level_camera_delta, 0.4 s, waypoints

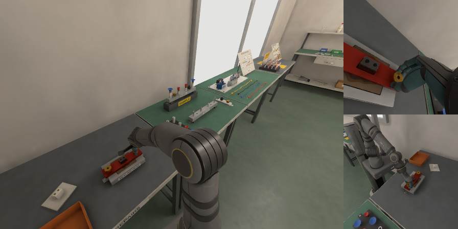R -189 559 466, -1 100 0, -45 0 89, 26, tips 14 19 105, 19 58 106, 4 58 105. Base. Camera 625, 0 58 82, 100 0 0

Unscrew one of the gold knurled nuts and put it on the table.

R501500501500500500524t499489500i499514499m500513500
